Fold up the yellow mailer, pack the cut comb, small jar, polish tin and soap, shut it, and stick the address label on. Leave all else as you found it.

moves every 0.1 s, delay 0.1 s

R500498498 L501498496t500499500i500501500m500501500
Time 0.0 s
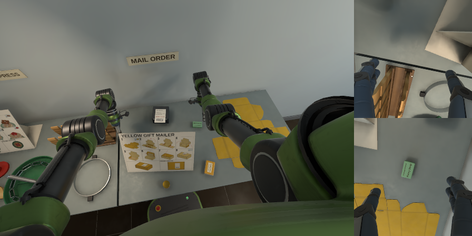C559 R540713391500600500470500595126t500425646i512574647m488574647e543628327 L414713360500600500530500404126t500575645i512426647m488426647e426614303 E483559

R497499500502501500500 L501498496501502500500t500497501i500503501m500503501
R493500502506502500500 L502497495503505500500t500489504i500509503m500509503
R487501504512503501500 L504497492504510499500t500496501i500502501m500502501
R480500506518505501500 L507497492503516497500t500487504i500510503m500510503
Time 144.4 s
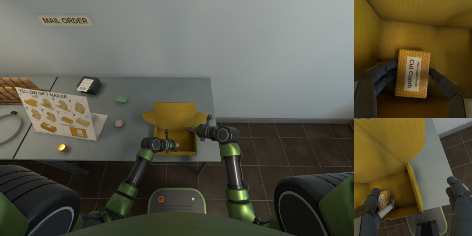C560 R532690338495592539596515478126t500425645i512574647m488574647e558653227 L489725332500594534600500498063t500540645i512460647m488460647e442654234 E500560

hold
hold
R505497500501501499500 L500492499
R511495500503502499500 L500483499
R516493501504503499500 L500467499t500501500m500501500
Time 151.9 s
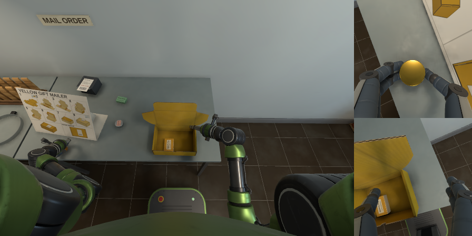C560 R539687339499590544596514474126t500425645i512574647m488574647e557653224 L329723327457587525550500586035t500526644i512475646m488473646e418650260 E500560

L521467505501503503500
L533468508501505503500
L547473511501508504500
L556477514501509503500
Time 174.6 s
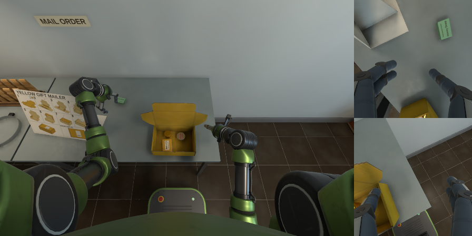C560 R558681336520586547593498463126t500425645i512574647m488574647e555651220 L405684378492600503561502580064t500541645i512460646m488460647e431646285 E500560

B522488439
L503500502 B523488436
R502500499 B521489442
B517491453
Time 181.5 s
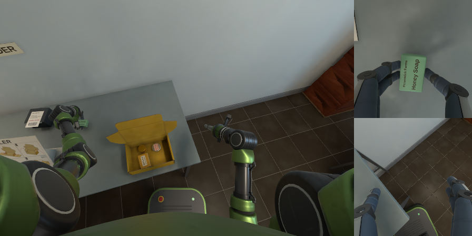C560 R557681336521586547593498463126t500425645i512574647m488574647e554651219 L350715367485599501500499600040t500528645i512471646m488471647e413640284 E500560

L553484492502518493500
L560488491503520492500
L563489491503521491500
L563489491502522491500
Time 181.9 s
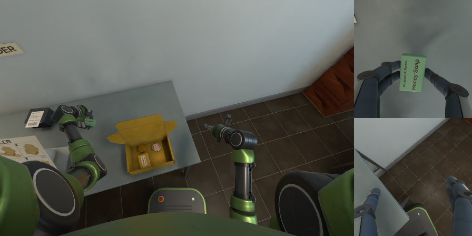C560 R557681336521586547593498463126t500425645i512574647m488574647e554651219 L370711364494600506522495597040t500528645i512471646m488471647e422647276 E500560

L563489491502522491500
L559490492502521492500
L554492493502518492500
L544493494502515493500
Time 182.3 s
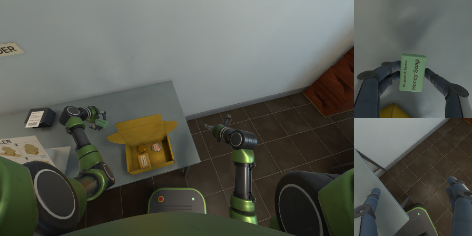C560 R557681336521586547593498463126t500425645i512574647m488574647e554651219 L388708362504600508543491590040t500528645i512471646m488471647e428650271 E500560

L532495495501511495500
L518497497501506497500
hold
L502499499
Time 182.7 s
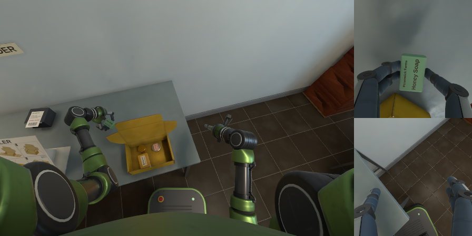C560 R557681336521586547593498463126t500425645i512574647m488574647e554651219 L399706361510599509553487584040t500528645i512471646m488471647e431651269 E500560

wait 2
R501498499 L500497499
R501492499e500493500 L500492499e499492501
R501484499e500484500 L500484499e499484501
R500476499e500477500 L501475499e500476501
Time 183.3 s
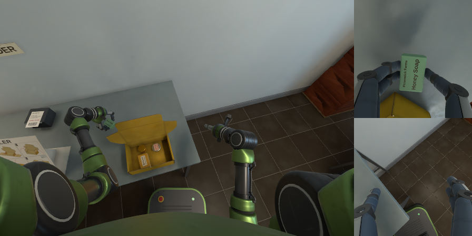C560 R557681336520586547593498463126t500425645i512574647m488574647e554651219 L399706361511599509553487584040t500528645i512471646m488471647e431651269 E500560

R500470498e500475501 L501468499e500474501
R500469498e500475502 L501468499e500474501
R501471499e500475502 L500470499e499474501
R501473499e500475502 L500472499e499474501
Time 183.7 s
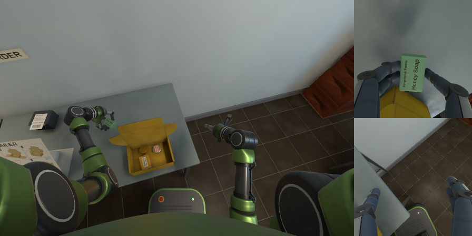C560 R557680336521586547593498463126t500425645i512574647m488574647e554651219 L399705361511599509553486584040t500528645i512471646m488471647e431651269 E500560

R501474499e500475501 L500474499e500474501
R501475499e500475500 L501474499e500474501
R501475499e500475500 L501474499e500474501
R500475499e500475500 L501474499e500474501
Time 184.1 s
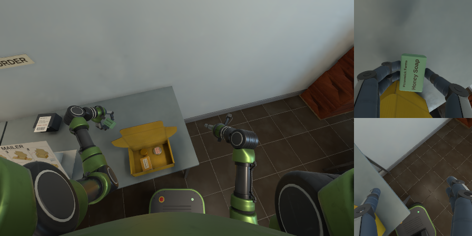C560 R557679336521586547593498463126t500425645i512574647m488574647e554650220 L399705361511599509553487584040t500528645i512471646m488471647e431650269 E500560

R500477499e500474500 L501477499e500474501
R500483499e500477499 L501483499e500477501
hold
hold
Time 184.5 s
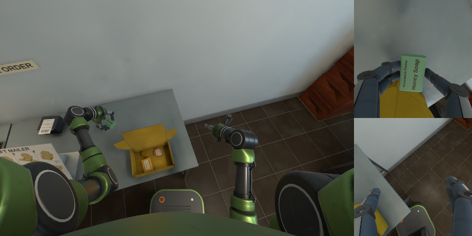C560 R557680336521586547593498463126t500425645i512574647m488574647e554651220 L399706361511599509553487584040t500528645i512471646m488471647e431651269 E500560

hold
R501499499
L500498499
hold
B498501503
B488503514
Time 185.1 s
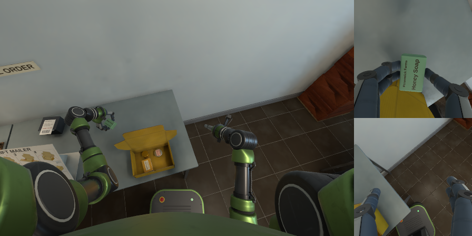C560 R557681336521586547593498463126t500425645i512574647m488574647e554651219 L399706361511599509553487584040t500528645i512471646m488471647e431651269 E500560

B473507531
B458510548
B449512559
B445512562
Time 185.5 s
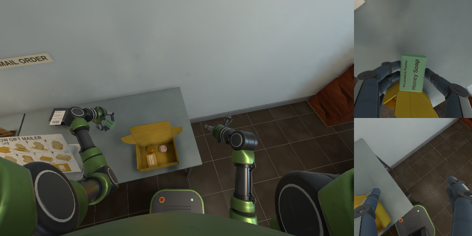C561 R557682333520586546593498463126t500425645i512574647m488574647e552651214 L398707358510599508553487584040t500528645i512471646m488471647e430651264 E500560

B448512559
B458510548
B473507533
B489502514
